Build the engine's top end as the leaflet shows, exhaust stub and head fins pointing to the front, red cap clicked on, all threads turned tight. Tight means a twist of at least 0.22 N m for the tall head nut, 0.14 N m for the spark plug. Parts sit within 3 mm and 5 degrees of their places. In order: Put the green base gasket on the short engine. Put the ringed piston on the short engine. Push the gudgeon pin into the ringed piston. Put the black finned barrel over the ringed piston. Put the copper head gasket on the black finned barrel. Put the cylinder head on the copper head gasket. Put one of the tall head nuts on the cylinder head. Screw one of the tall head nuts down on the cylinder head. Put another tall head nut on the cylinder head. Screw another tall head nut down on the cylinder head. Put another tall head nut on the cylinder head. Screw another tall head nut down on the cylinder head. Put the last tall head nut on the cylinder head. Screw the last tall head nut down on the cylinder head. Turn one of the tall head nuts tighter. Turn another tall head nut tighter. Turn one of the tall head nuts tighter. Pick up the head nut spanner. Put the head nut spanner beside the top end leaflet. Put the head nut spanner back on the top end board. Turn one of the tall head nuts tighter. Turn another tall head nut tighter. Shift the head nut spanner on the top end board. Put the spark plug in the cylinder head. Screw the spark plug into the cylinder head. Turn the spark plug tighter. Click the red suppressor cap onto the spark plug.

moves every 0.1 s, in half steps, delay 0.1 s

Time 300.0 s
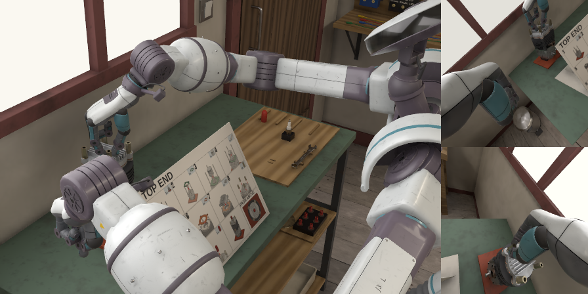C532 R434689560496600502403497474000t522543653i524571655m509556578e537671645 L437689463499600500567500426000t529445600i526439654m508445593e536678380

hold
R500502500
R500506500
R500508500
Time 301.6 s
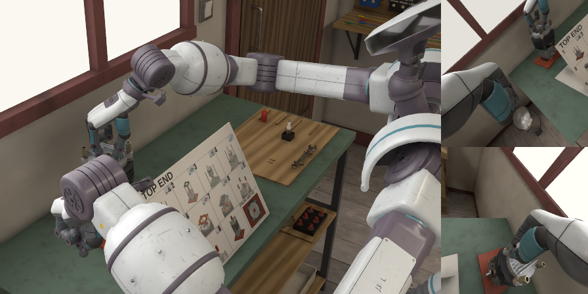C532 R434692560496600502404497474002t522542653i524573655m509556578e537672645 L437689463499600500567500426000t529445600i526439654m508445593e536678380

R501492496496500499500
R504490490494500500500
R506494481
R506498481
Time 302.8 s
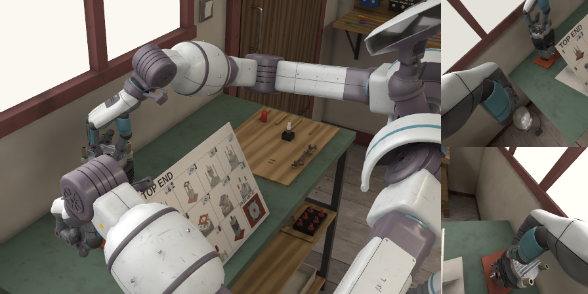C532 R436690557496600499404496474003t521541653i524575655m509554591e537673644 L437689463500600500567500426000t529445600i526439654m508445593e536678380

R507500534m500500501
R492500544
R477502541i500497499
R470502521i500492498e496490496
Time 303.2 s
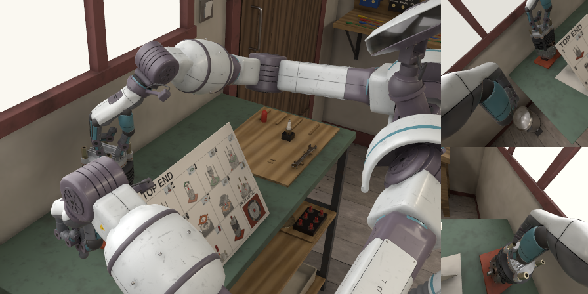C532 R436690562496600499404496474005t521541653i523580656m509554593e539674648 L437689462499600500567500426000t529445600i526439654m508445593e537678380

R474500496500500500500
R479496478i500499500
R494498462
R507500453
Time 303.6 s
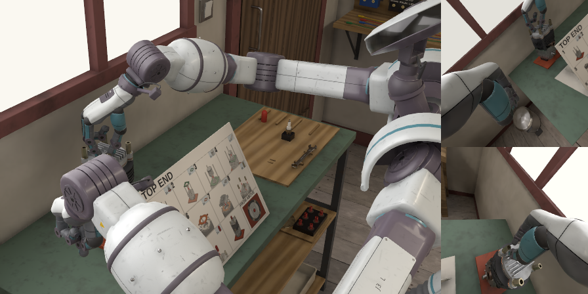C532 R431690562496600499404496474004t520540653i524574655m509554593e537672646 L437689463500600500567500426000t529445600i526439654m508445593e536678380

R522502463t505503500i500501500
R531502480t511507500
R528502501t508509499
R521502519t502503500
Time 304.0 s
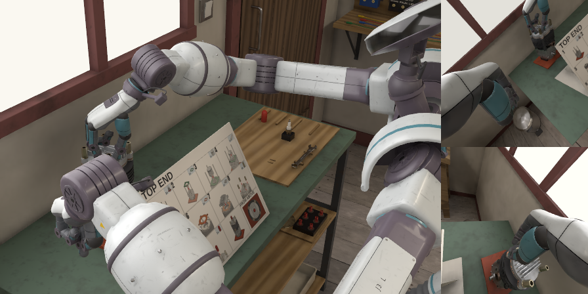C532 R436690556496600499404496474003t522541653i524575655m509554593e536673644 L437689463500600500567500426000t529445600i526439654m508445593e536678380

R506502538t499500500
R491500546
R477500541i499498500e505492510
R470500524t499499500i499493499e494490495
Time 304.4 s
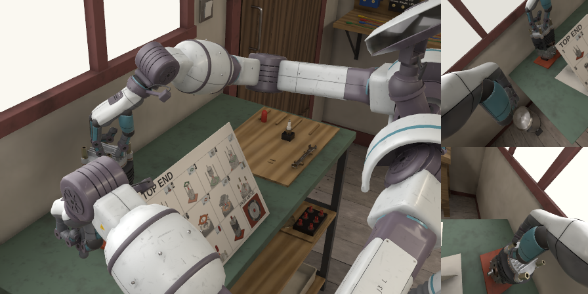C532 R436690562496600499404496473005t522542653i524580656m509554593e539674647 L437689462499600500567500426000t529445600i526439654m508445593e537678380

R473500497i500495499e486492482
R479498478i500499500
R494500462
R509500454i500501500
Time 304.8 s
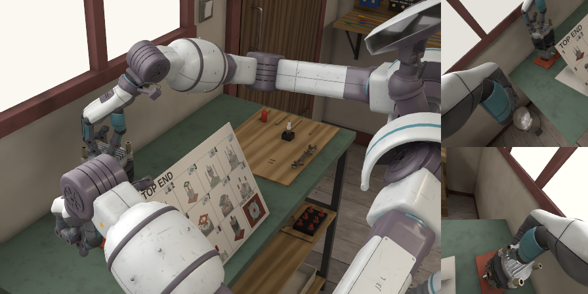C532 R431690562496600499404496474004t520540653i524574655m509554593e537672645 L437689463499600499567500426000t529445600i526439654m508445593e536678380

R522500463
R529500480t510507500
R527502503t507508499
R521502519t502503499
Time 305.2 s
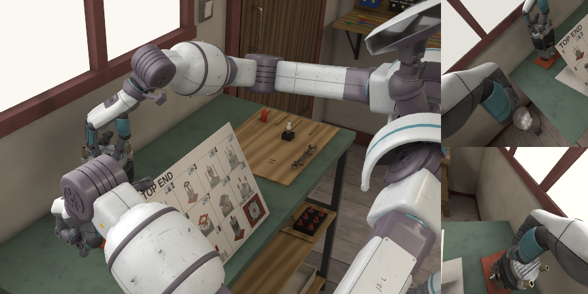C532 R436690556496600499404496474003t522541654i524575655m509554593e536673644 L437689463500600500567500426000t529445600i526439654m508445593e536678380

R506502538t499500500
R491500546
R477502541e506492511
R470502524i499494499
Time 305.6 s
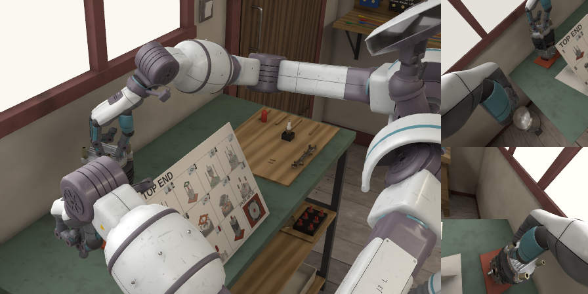C532 R436690562496600499404496473005t522542653i524580656m509554593e539674647 L437689462499600500567500426000t529445600i526439654m508445593e537678380

R473500497i500496499
R479498478i500499500
R494498462
R510498453
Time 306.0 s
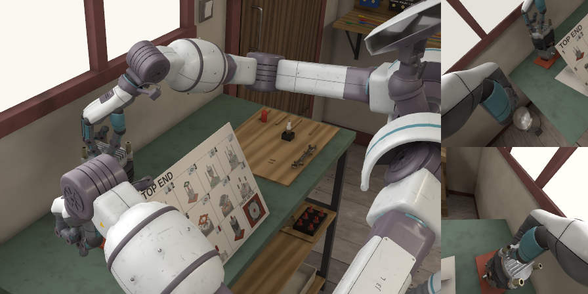C532 R431690562496600499404496474004t520540654i524574655m509554593e537672645 L437689463499600499567500426000t529445600i526439654m508445593e536678380

R522500463
R527502479t510507499
R519502493t507508498
Rt502502499
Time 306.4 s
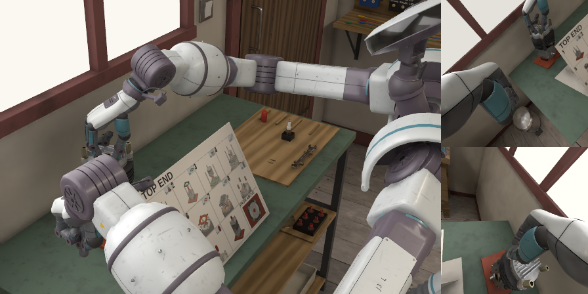C532 R435690556496600499404496474003t522541653i524575655m509554593e536673644 L437689463499600500567500426000t529445600i526439654m508445593e536678380

Rt499500500
Rt498498501
hold
hold
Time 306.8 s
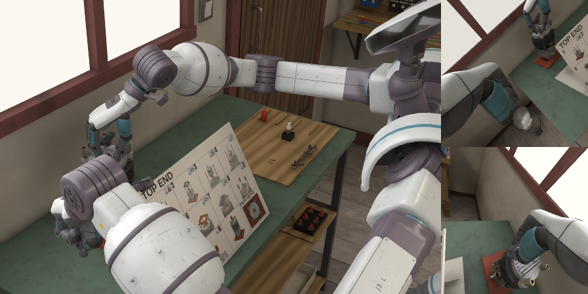C532 R436690556496600499404496474002t522541653i524575655m509554593e537673644 L437689463500600500567500426000t529445600i526439654m508445593e536678380

R509500508
R514502520
R505502537
R492500544e514496520
